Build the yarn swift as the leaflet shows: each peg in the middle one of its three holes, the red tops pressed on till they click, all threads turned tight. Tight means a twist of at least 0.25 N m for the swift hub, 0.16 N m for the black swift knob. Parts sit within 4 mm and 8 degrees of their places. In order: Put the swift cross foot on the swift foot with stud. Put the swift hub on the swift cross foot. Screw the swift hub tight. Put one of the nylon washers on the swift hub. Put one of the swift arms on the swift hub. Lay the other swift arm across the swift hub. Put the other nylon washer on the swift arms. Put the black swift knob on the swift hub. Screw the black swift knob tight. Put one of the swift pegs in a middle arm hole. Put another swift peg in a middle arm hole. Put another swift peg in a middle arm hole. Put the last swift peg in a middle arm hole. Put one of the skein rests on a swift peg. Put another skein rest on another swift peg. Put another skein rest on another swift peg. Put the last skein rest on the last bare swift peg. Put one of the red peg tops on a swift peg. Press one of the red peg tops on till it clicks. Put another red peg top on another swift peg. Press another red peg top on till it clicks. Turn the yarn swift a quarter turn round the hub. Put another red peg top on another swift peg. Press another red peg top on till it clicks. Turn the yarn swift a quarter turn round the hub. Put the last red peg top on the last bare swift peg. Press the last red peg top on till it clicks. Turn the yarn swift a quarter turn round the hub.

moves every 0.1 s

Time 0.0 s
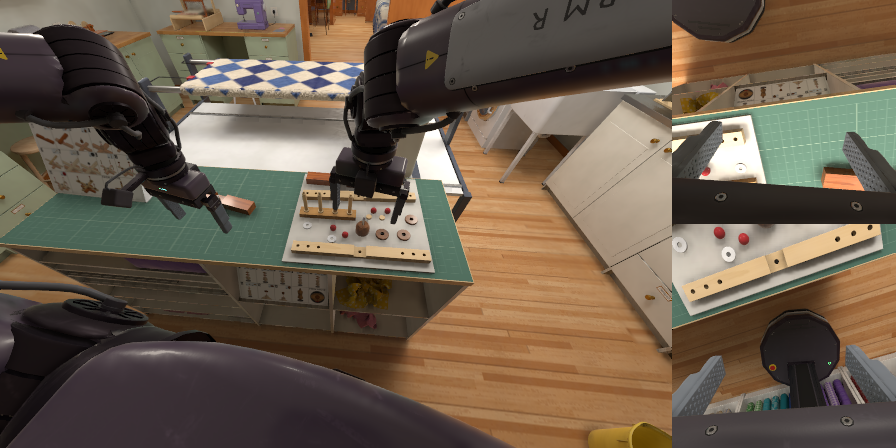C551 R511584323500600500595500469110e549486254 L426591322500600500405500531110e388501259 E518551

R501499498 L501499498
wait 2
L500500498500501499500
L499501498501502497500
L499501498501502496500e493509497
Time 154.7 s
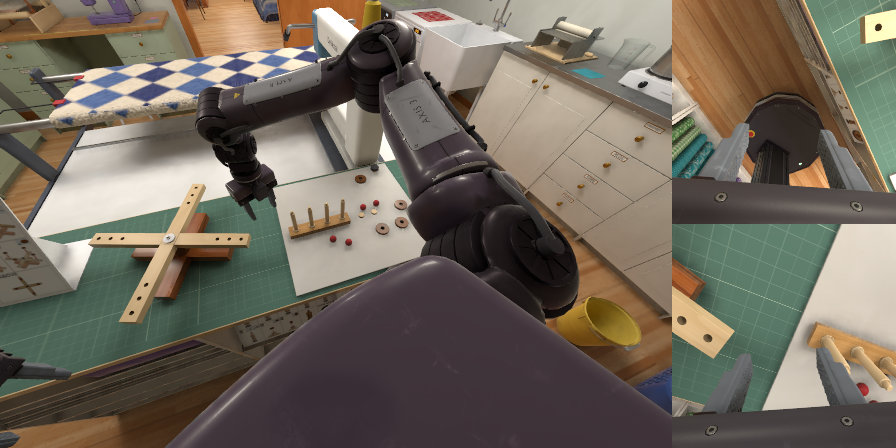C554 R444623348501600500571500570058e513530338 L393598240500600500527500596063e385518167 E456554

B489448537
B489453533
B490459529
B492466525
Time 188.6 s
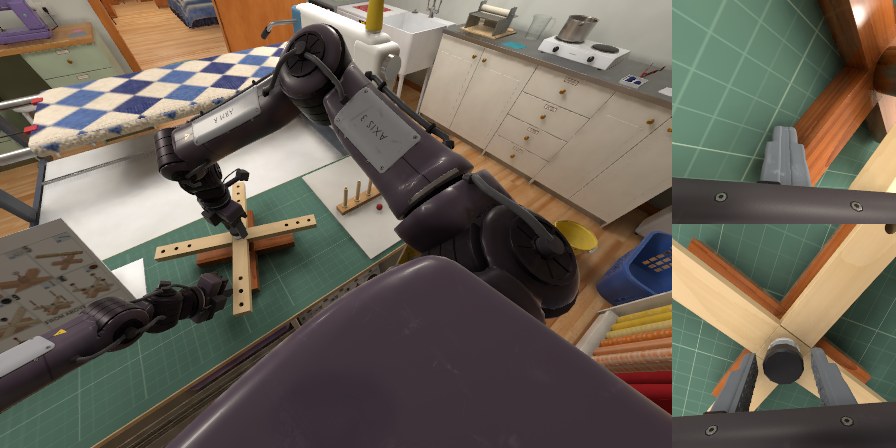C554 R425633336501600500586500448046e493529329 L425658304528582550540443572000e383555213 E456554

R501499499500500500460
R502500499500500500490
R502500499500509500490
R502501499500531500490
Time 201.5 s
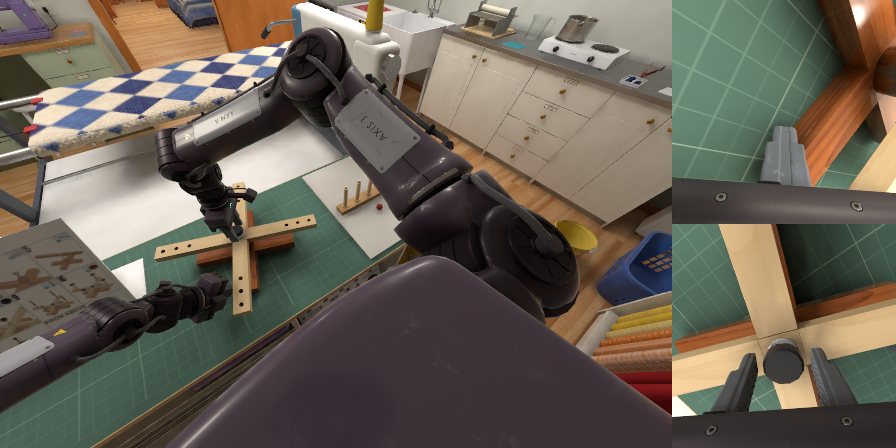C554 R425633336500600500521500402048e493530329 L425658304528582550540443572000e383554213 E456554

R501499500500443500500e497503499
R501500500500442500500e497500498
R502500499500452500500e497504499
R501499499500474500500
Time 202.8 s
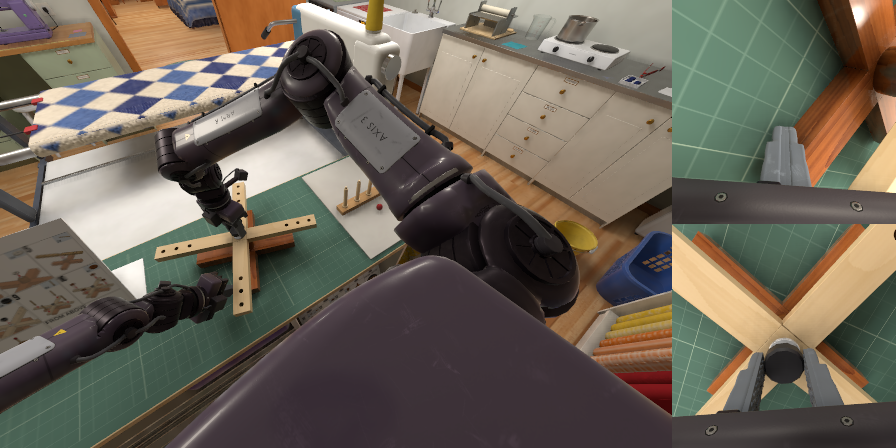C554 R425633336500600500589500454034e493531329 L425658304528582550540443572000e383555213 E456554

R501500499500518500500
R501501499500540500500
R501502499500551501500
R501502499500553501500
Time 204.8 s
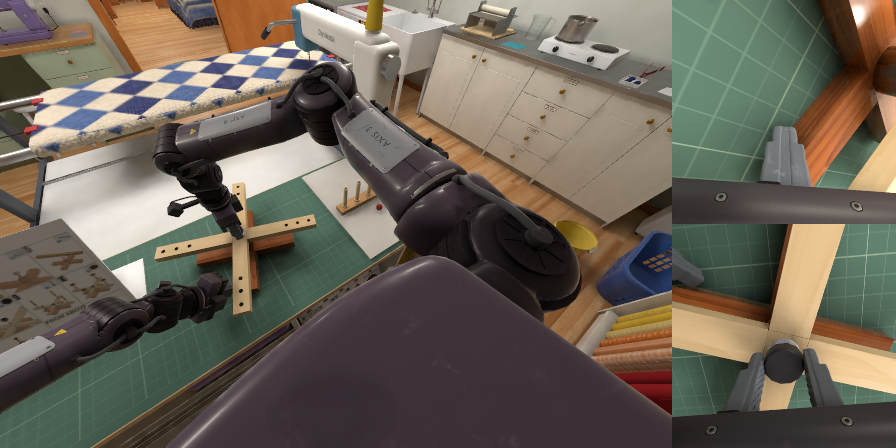C554 R425633337500600500452500588034e495540333 L424658304528582550540443572000e383555213 E456554

R501502499500554500500e498502499
R501502499500553500500e496504498
R501502499500553500500e495502497
R502502499500554500500e498502499
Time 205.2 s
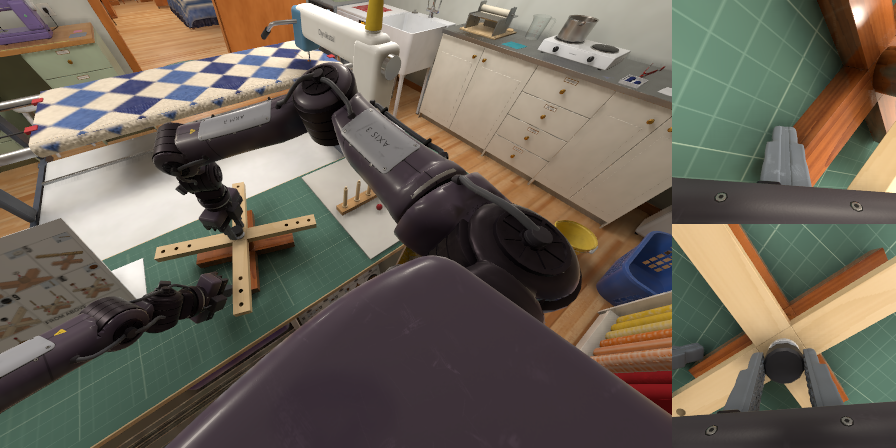C554 R425633336500600500530500595034e495540332 L424658304527582550540443572000e383555213 E456554

R502501499500554500500e498503499
R501500499500552500500
R501500499500536500500
hold
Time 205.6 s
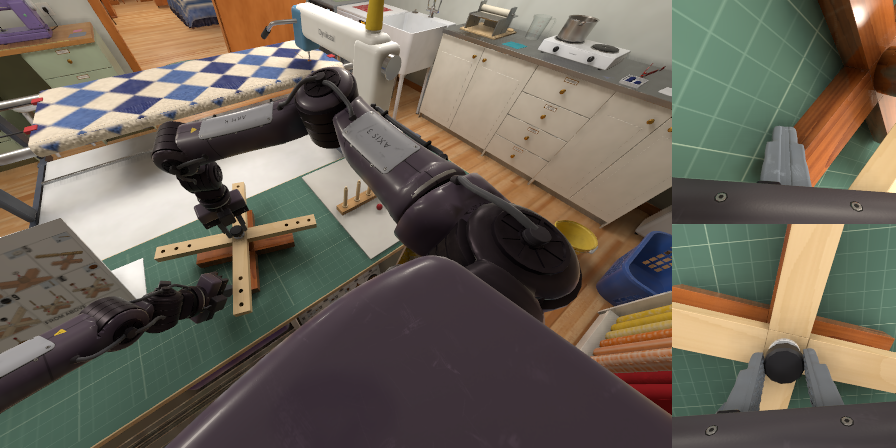C554 R425633336500600500585500553034e495542333 L425658304528582550540443572000e383555213 E456554

R502500499500503500500
hold
hold
R501500499500500500514
hold
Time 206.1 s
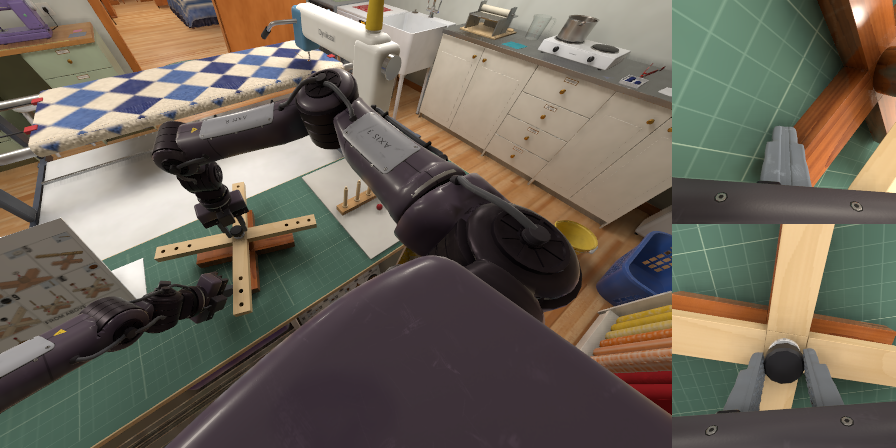C554 R425633336500600500586500551034e496542333 L425658304528582550540443572000e383555213 E456554

hold
hold
hold
hold
R502498499500498500500
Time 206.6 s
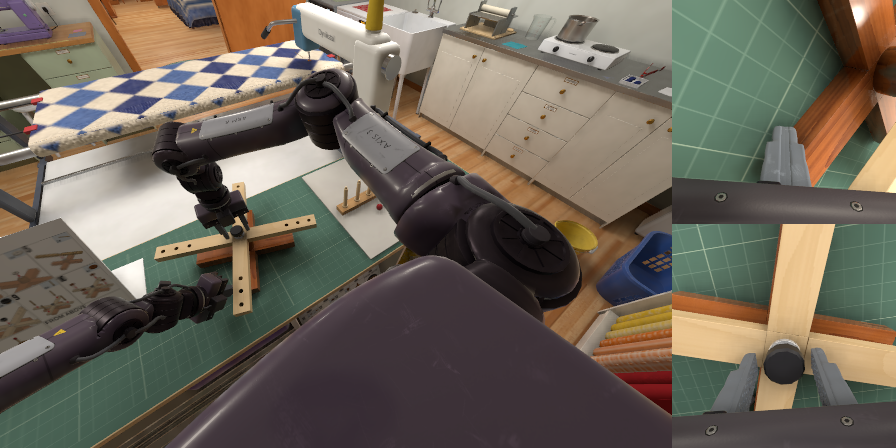C554 R425634336500600500586500551048e496542333 L425658304528582550540443572000e383554213 E456554

R502498499500481500500
R501499500500459500500e494489495
R501500500500448500500
R501499499500446500500
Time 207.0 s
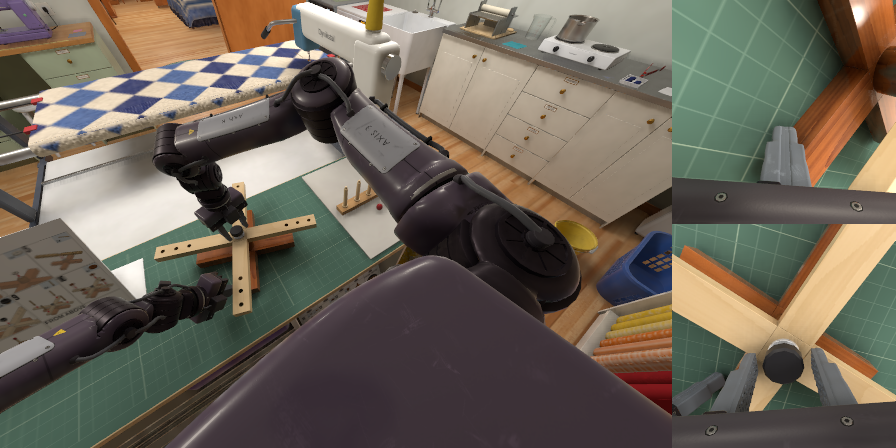C554 R425633336500600500550500587048e495538332 L425658304528582550540443572000e383554213 E456554

R501499499500445500500
R501499499500445500500e495487494
R501499499500445501500
R502499499500445500500
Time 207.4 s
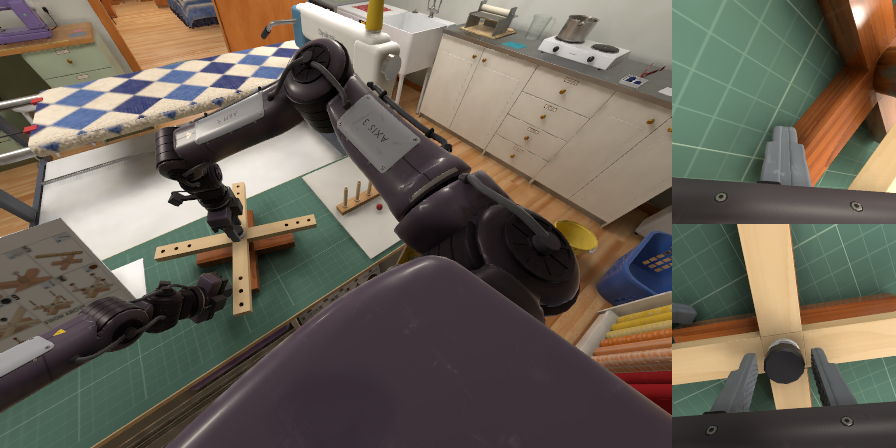C554 R425633336500600500469500595048e494533330 L425658304528582550540443572000e383554213 E456554

R502499499500445500500e496495496
R501499500500445500500e497500498
R501500500500446500500e497504499
R501500499500446500500e497504499
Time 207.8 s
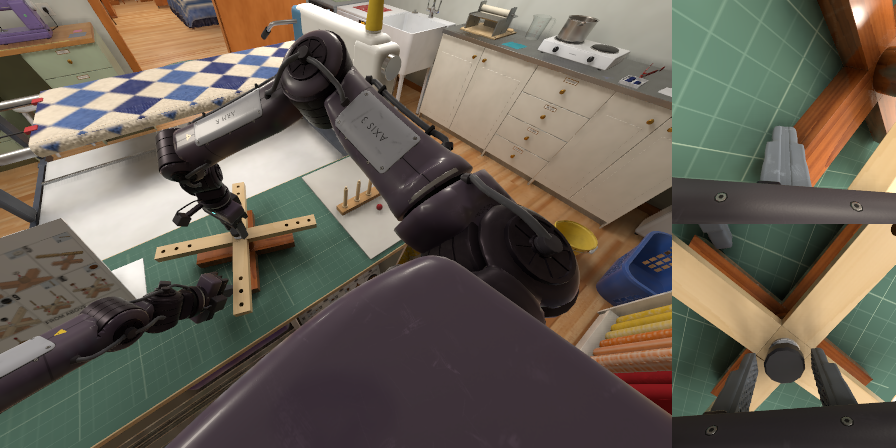C554 R425633336500600500409500541048e493531329 L425658304528582550540443572000e383555213 E456554

R501499500500445500500e497501498
R501499500500445500500e497501498
R501499499500445500500e498503499
R501499499500445500500
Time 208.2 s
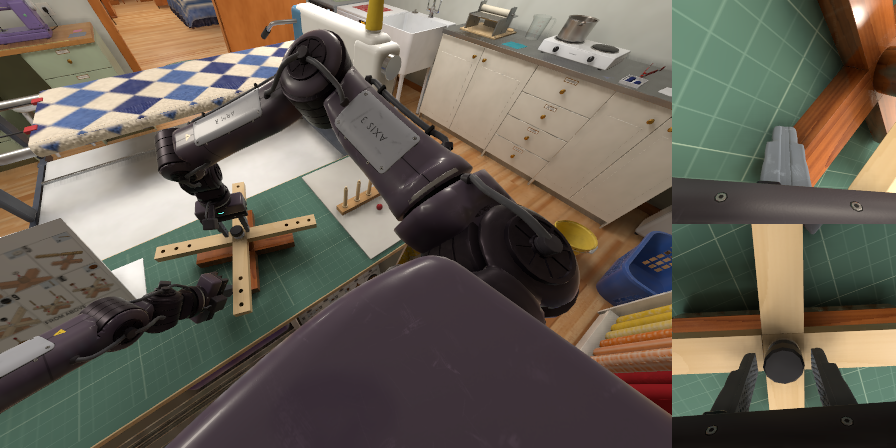C554 R425633336500600500409500459048e493531329 L425658304528582550540443572000e383554213 E456554

R502500499500445500500e497500498
R501499499500445500500e499503500
R502500500500445500500e499503500
R501499500500447500500e497501498
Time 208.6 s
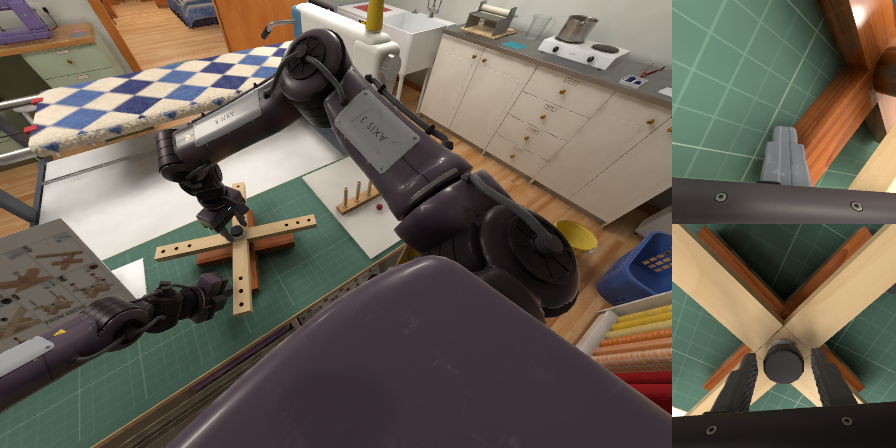C554 R425634336500600500469500405048e493531329 L425658304528582550540443572000e383555213 E456554

R501499499500464500500
R501499499500486500500
hold
R501499499500500500500
hold
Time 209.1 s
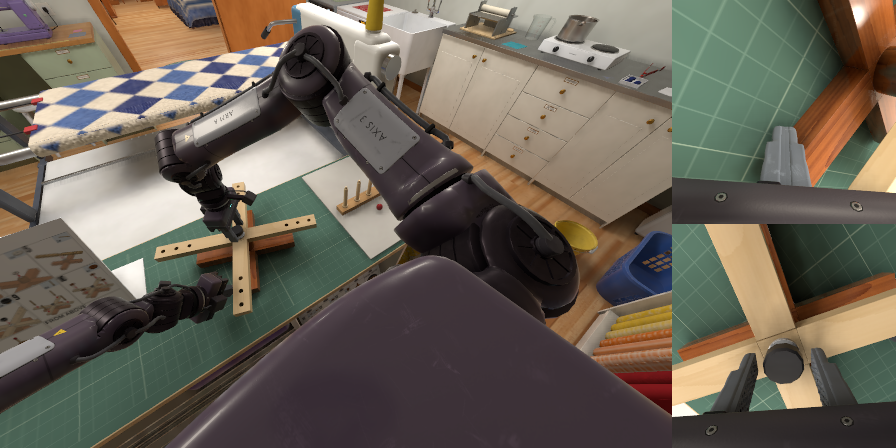C554 R425633336500600500501500400048e493530329 L425658304528582550540443572000e383555213 E456554

R501499499500500500460
R501499500500500500460
R502499500500500500460
R502500499
hold
R501500499500500501490
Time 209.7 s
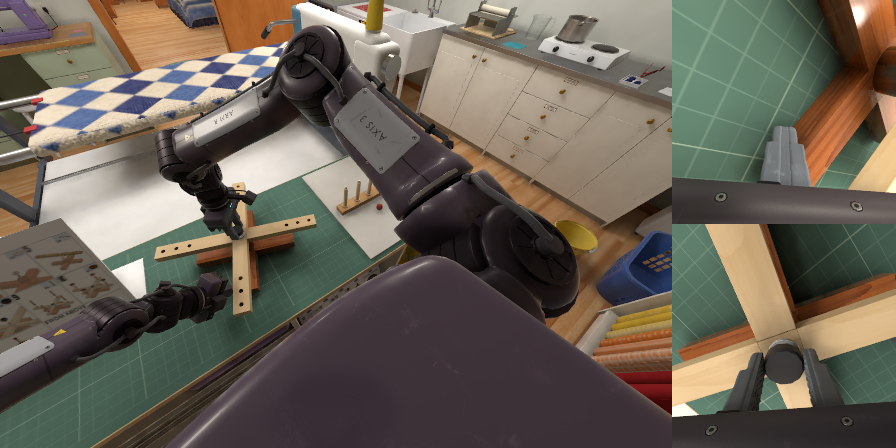C554 R425633336501600500501500400034e493530329 L425658304528582550540443572000e383554213 E456554

R501500499500502501490
R501500499500519500490
R501500499500540500490
R501500499500552500500
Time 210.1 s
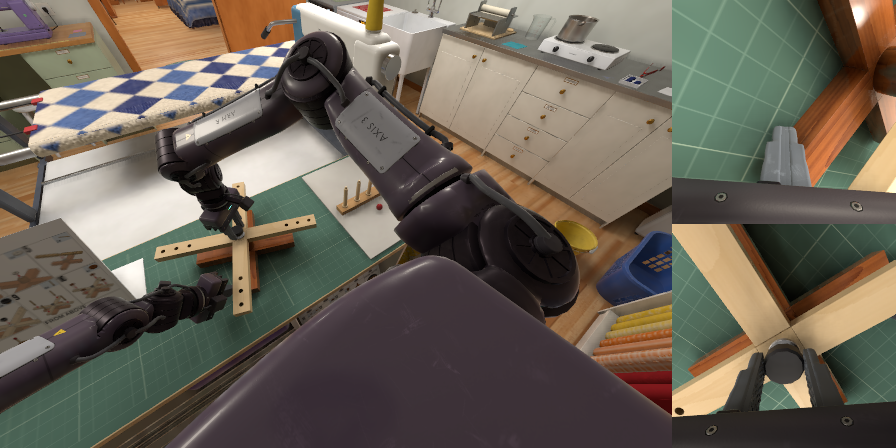C554 R425633336500600500472500404034e493532330 L425658304528582550540443572000e383555213 E456554

R501500499500555500500
R501500499500555501500
R501500499500554500500
R501500500500554500500
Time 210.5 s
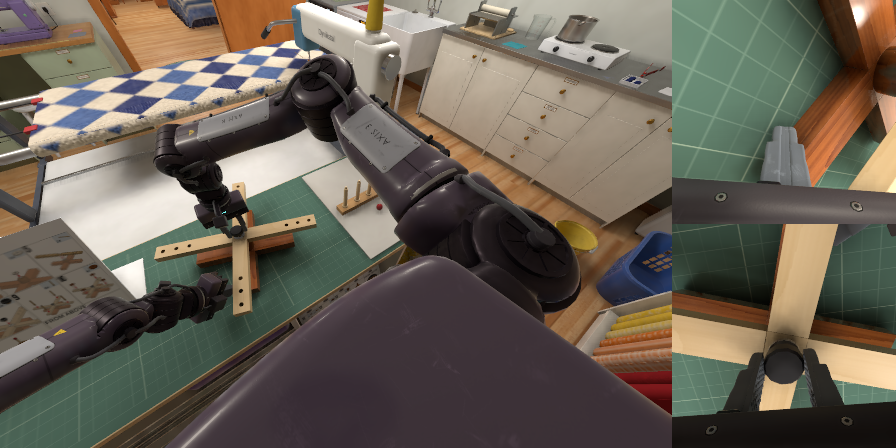C554 R425633336500600500410500456034e495539332 L425658304528582550540443572000e383555213 E456554

R501500500500554501500e499506500
R501500500500555500500e498502499
R501500500501555500500e498501499
R501500500501555500500e498501499
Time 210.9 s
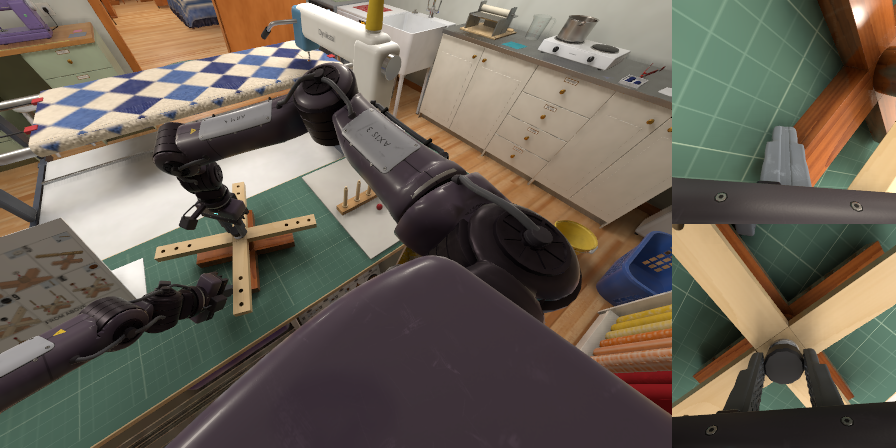C554 R425634336500600500407500537034e495540333 L424658304527582550540443572000e383555213 E456554

R502500500500554500500e498502499
R502500500500554500500e497500498
R502500500501553500500
R502500499501536500500
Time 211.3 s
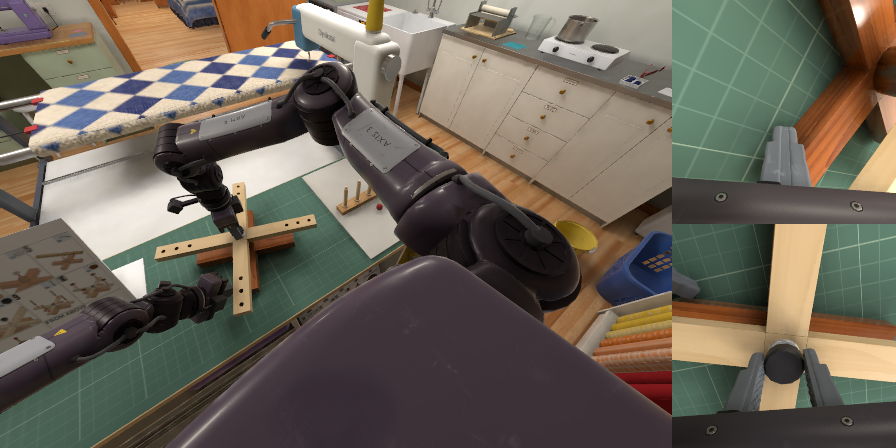C554 R425634336500600500463500593034e496541333 L425658304528582550540443572000e383555213 E456554

R502500499500515500500e498502499
hold
hold
R502500499500520500500e497498498
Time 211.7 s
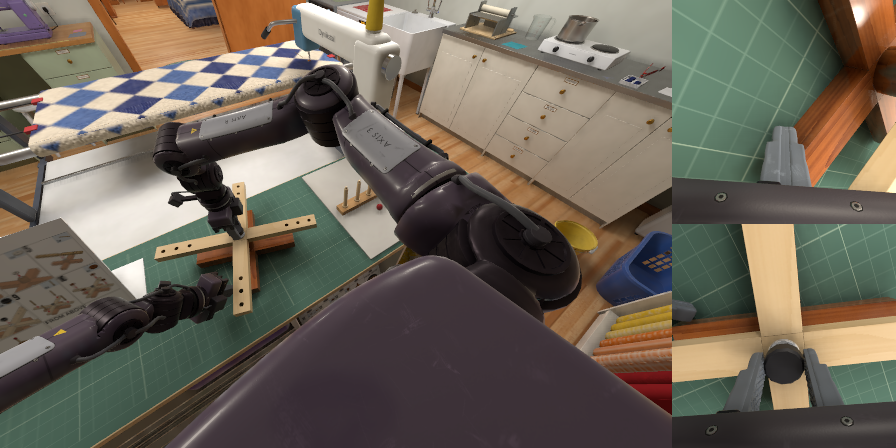C554 R425634336500600500476500597034e496541333 L425658304528582550540443572000e383555213 E456554

R502500499500538500500e497498498
R502500499500528500500
R502500499500510500500
hold
